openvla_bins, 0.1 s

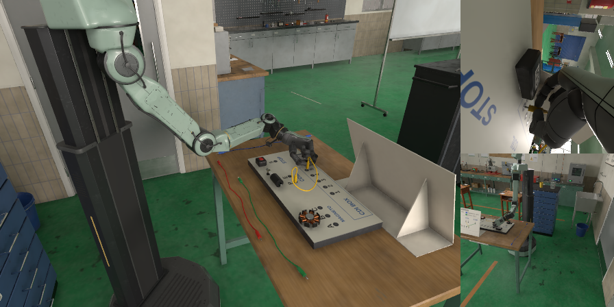R 328 51 1214, 18 86 -48, 98 -13 14, 0, tips 22 49 129, 27 72 131, 8 54 76, -14 52 67. Base. Camera 700, -5 -88 -48

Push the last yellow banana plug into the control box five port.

128 128 128 128 128 128 0 128 128 128 128 128 128 128 128 128 128 128 128 128 128 128
